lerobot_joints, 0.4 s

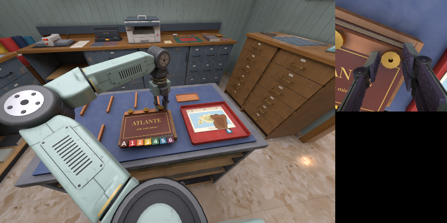R joints -52 110 80 108 67 93 -80, 672 -49 952, 0 0 -100, 36 -93 0, 33. Torso joints 618. Base. Camera 236 -13 1350, 70 -11 -71, -16 -99 0
{"j1.pos": -51.8, "j2.pos": 110.4, "j3.pos": 79.9, "j4.pos": 108.4, "j5.pos": 67.2, "j6.pos": 92.8, "j7.pos": -79.8, "grip.pos": 28, "t1.pos": 617.6, "forward.pos": 0.0, "left.pos": 0.0, "turn_left.pos": 0.0}

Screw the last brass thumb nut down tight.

{"j1.pos": -52.1, "j2.pos": 112.1, "j3.pos": 81.0, "j4.pos": 108.4, "j5.pos": 66.0, "j6.pos": 91.2, "j7.pos": -117.5, "grip.pos": 13, "t1.pos": 618.3, "forward.pos": 0.0, "left.pos": 0.0, "turn_left.pos": 0.0}
